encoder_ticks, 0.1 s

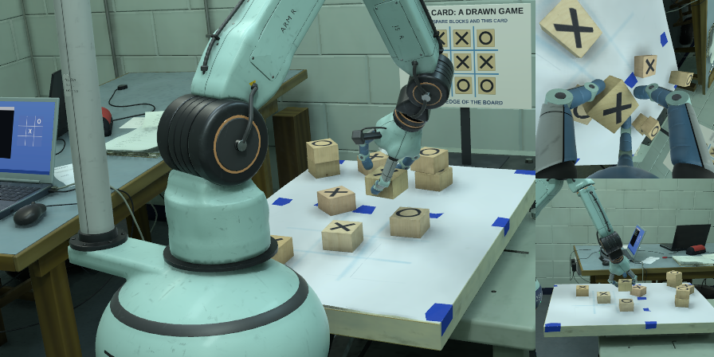R joints 12 34 113 63 44 -96, 491 50 118, 19 59 -79, 81 37 46, 53, tips 0 -40 147, 20 12 143, -35 22 147. Torso joints 322. Base. Camera -881 -836 657, 73 61 -31, 62 -78 -10
2186,2439,3337,2763,2553,955,53,0,-40,147,20,12,143,-35,22,147,322,0,0,2048

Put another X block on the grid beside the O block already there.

2241,2436,3378,2718,2579,883,38,0,-26,144,20,11,142,-25,5,143,322,0,0,2048
